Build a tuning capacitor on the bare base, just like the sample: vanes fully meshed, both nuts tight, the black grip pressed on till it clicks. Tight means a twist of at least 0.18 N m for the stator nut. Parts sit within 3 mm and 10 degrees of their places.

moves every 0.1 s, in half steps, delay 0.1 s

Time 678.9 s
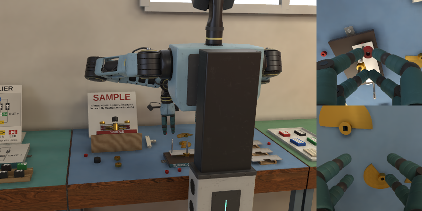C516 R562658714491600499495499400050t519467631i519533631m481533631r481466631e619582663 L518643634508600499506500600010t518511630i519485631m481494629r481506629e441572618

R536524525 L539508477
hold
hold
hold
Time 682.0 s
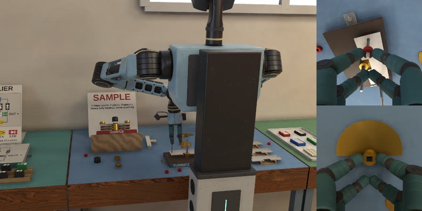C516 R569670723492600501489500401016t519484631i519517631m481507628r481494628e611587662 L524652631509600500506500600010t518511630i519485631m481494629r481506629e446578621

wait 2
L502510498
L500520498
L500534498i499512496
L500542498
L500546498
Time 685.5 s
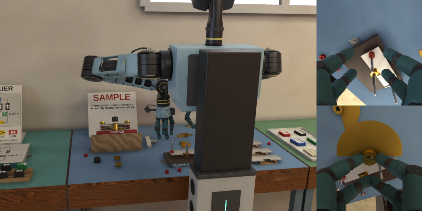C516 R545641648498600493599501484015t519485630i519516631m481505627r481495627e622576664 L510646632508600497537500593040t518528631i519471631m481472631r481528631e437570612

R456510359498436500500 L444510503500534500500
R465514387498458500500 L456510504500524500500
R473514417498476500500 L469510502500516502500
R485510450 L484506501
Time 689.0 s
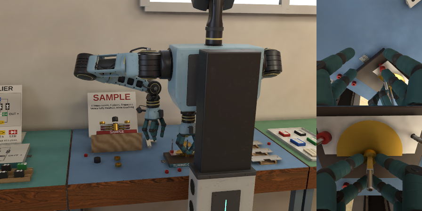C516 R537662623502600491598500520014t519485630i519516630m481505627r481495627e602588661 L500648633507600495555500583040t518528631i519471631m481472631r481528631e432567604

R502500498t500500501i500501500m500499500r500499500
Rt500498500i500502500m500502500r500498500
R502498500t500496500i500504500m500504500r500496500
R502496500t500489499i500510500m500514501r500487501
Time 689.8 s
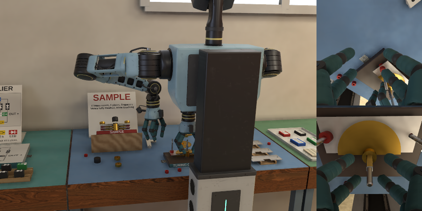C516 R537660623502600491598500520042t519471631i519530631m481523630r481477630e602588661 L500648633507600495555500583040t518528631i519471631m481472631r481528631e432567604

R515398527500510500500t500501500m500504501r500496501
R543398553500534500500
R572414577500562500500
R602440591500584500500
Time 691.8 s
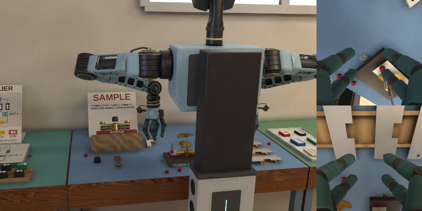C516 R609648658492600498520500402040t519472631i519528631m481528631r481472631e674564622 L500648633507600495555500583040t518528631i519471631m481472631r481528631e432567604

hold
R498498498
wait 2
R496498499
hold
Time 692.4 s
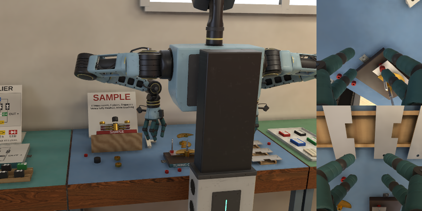C516 R609648658491600498520500402040t519472631i519528631m481528631r481472631e674564622 L500648633507600495555500583040t518528631i519471631m481472631r481528631e432567604

hold
hold
B499501500
B492505500
B479513500
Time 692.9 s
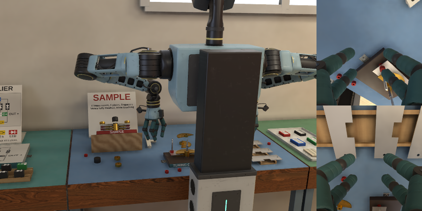C516 R609648658491600498520500402040t519472631i519528631m481528631r481472631e674565622 L500648633507600495555501583040t518528631i519471631m481472631r481528631e432567604

B466521500
L494496487502500498500 B458526500
L496498489 B457526501
B463522501
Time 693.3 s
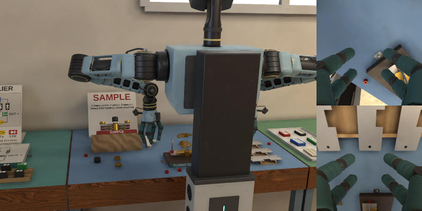C516 R604648645491600498520500402040t519472631i519528631m481528631r481472631e669564608 L495648620507600495555501583040t518528631i519471631m481472631r481528631e426567590

B475514500
R504506511
hold
hold
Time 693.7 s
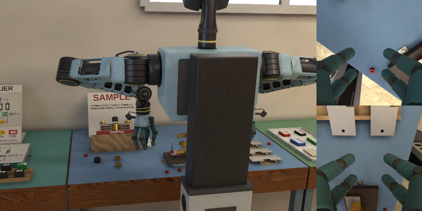C516 R599647631492600499520501402040t519472631i519528631m481528631r481472631e665565596 L490648606508600496555499583040t518528631i519471631m481472631r481528631e422567578

hold
hold
hold
hold
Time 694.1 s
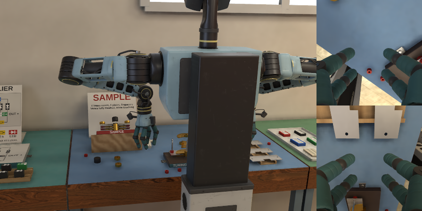C516 R600648633491600498520500402040t519472631i519528631m481528631r481472631e665565597 L491648608507600495555500583040t518528631i519471631m481472631r481528631e422567579

hold
R513498498t500497500i500502500m500503500r500497500 L517486495500504500500t500498500i500503500m500502500r500498500
R527496495500500498500t500495500i500505500m500505500r500495500 L537476487500508500500t500495500i500506500m500505500r500495500
R551502490501500494500m500505500r500495500 L574480474500516500500
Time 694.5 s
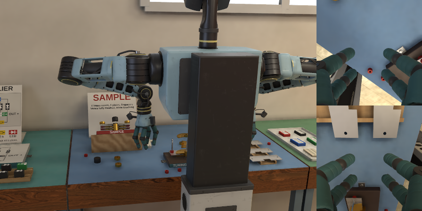C516 R600648633491600498520500402041t519472631i519529631m481528631r481472631e665564597 L491648608507600495556500583040t518528631i519472631m481472631r481528631e423567579

R570514487502500492500 L607496464500522500500t500495500i500506500m500505500r500495500
R584530486502500490500 L635524457500526500500t500498500i500504499m500504499r500496499
R592542488502500490500 L645548455500528500500t500492498i500513496m500513497r500488497e619560619
R588548489502500490500 L639570456500526500500t500498499i500505498m500504499r500496499e629570603
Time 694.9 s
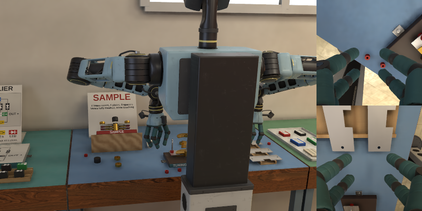C516 R609650631495600499520500402049t519467631i519533631m481532631r481468631e667562590 L506647603506600494564500577028t518522631i519478631m481478631r481522631e431570591

R578550489502500492500 L622580459500524498500t500493498i500511497m500510497r500490497
R557544489501500494500 L592574469t500503502i500495502m500495502r500504502
R540534492 L562562477501510496500t500503501
R520522494 L531540488
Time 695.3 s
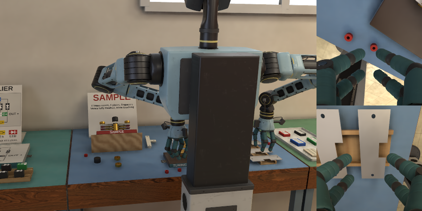C516 R623658630499600499520500402050t519467631i519533631m481533631r481467631e668560586 L526658597505600493574501568014t518517630i519487629m481486629r481514629e450581606

R509510496 L511522494
hold
Lr500501500
hold
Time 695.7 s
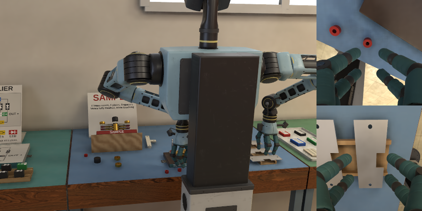C516 R626661630499600500520500402050t519467631i519533631m481533631r481467631e668560585 L530663596506600493575500566025t518521631i519480631m481480631r481520631e455585607

hold
hold
L498500498
L496500497
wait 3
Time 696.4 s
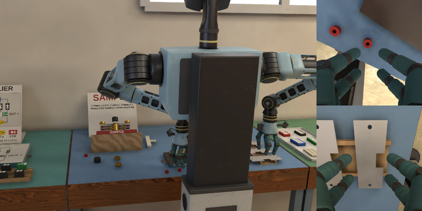C516 R626661630499600500520500402050t519467631i519533631m481533631r481467631e668560585 L530663596506600493575500566025t518521631i519480631m481480631r481520631e454585606

R496504497 L496506499
R497512495 L494512499
R495520495 L493520496
R497524495500502498500 L493526496
R497528495 L494528497
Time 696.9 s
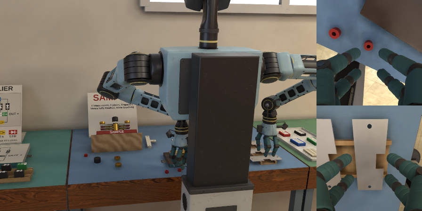C516 R625663629500600500520500402050t519467631i519533631m481533631r481467631e668560586 L530666596506600493575500566025t518521631i519480631m481480631r481520631e454586606

R497526495 L496528497
R498522498 L498524498
R498516498 L498518498
L498510498502500500500
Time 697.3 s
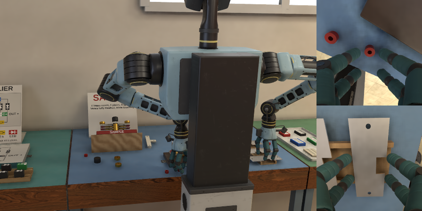C516 R625667629500600500519500402050t519467631i519533631m481533631r481467631e667562589 L529670596506600493575500566025t518521631i519480631m481480631r481520631e455588605

hold
hold
hold
Rt500506500i500494500m500494500r500506500 L498502498500502500500t500495500i500505500m500506500r500495500
Rt500512500i500488500m500488500r500512500 Lt500490500
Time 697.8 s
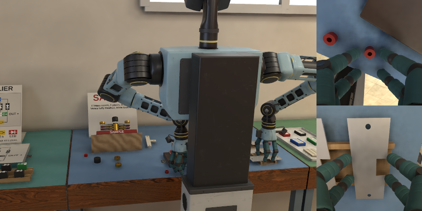C516 R625668629500600500519500402050t519467631i519533631m481533631r481467631e667563590 L529671596506600494575500566025t518521631i519480631m481480631r481520631e455588605

Rt500512500i500488500m500488500r500512500 Lr500495500
Rt500512500i500501500m500502500r500499500 Lt500496500i500505500m500506500r500495500
Rt500502500i500499500m500498500r500501500 Lt500497500i500505500r500495500
Rt500504498i500493498m500493498r500506498 L500498500t500499500i500503499m500503499r500498499
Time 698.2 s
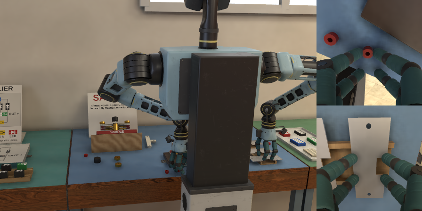C516 R625668629500600500519500402034t519476631i519526631m481526631r481475631e667563589 L529671596505600493575500566014t518512631i519483631m481485631r481515631e455588605

Rt500505498i500486497m500486497r500513497 L500486500t500496498i500507497m500506497r500494497
Rt500507497i500484496m500484496r500514496 L502470502500496498500t500493497i500512495m500510495r500490495
L509440514500486498500t500492496i500513495m500510495r500490495
L520416531500470500500t500492497r500492497
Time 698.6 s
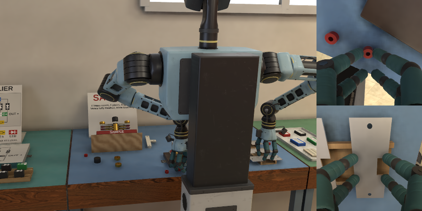C516 R625668629500600500519500402034t519477631i519527631m481526631r481476631e667563589 L529669596505600493575500566011t518512630i519485631m481492629r481509629e455588605

Rt500508498 L538400554500444500500e512466521
L554396578500420500500
L564404598500402500500
L570418610500394500500
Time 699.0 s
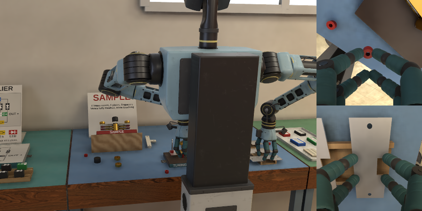C516 R625668629500600499519499402034t519476631i519527631m481526631r481476631e667563590 L534655603507600495556500583010t518511630i519485630m481494628r481507628e456583608

L573436616500390500500
L572454620500390500500
L571474618500396498500
L565492613502408498500
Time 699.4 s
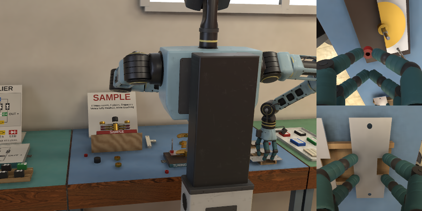C516 R625668629500600499519499402034t519476631i519527631m481526631r481476631e667563590 L545644622508600499501501600010t518511630i519485630m481494628r481506628e466582612

L554508590502432498500
L538518567502458498500
L523516537
hold
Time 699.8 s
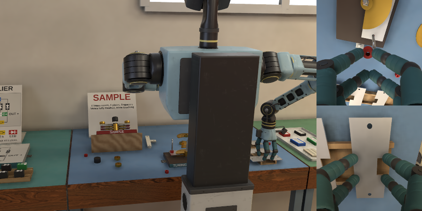C516 R625668629500600499519499402034t519476631i519527631m481526631r481476631e667563590 L555644638508600502459501591010t518511630i519485630m481494628r481506628e477583614

L503502505
hold
hold
L491502496
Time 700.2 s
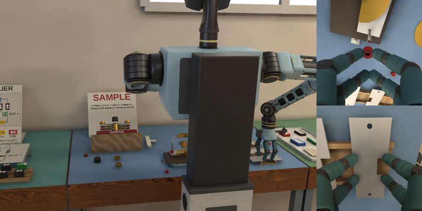C516 R625668629500600499519499402034t519476631i519527631m481526631r481476631e667563590 L556645640508600503456500590010t518511630i519485630m481494628r481506628e479583614

L483502495
L481506494
L485506495
L491508496
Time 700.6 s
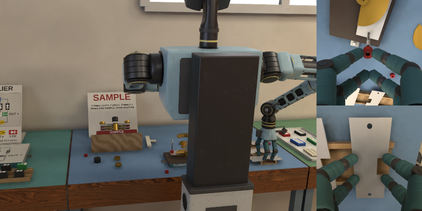C516 R625668629500600499519499402034t519476631i519527631m481526631r481476631e667563590 L554645640508600504456500590010t518511630i519485630m481494628r481506628e477584614

L494508497
L496510497
L498510498
hold
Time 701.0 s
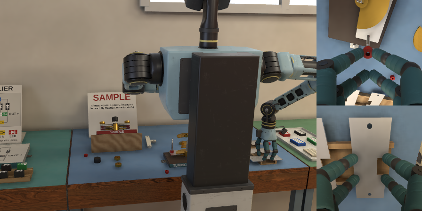C516 R625668629500600499519499402034t519476631i519527631m481526631r481476631e667563590 L553647640508600504456500590010t518511630i519485630m481494628r481506628e476584614

hold
hold
L498500498
hold
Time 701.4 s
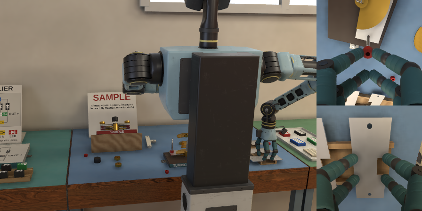C516 R625668629500600499519499402034t519476631i519527631m481526631r481476631e667563590 L553648639508600504456500590010t518511630i519485630m481494628r481506628e477585614

hold
L498506500
L498514500
L498520498
L498520498
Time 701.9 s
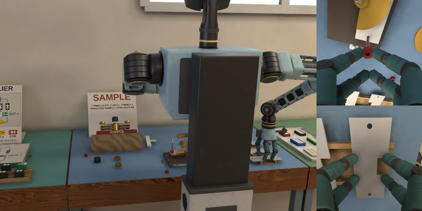C516 R625668629500600500519499402034t519476631i519527631m481526631r481476631e667563590 L553648640508600504456500590010t518511630i519485631m481494628r481506628e477585613

L498518498
L498512498
L498508498
hold
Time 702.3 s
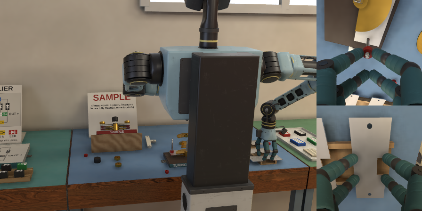C516 R625668629500600499519499402034t519476631i519527631m481526631r481476631e667563590 L553651640508600504456500590010t518511630i519485631m481494628r481506628e477586613

hold
hold
L500502498
L502502498
hold
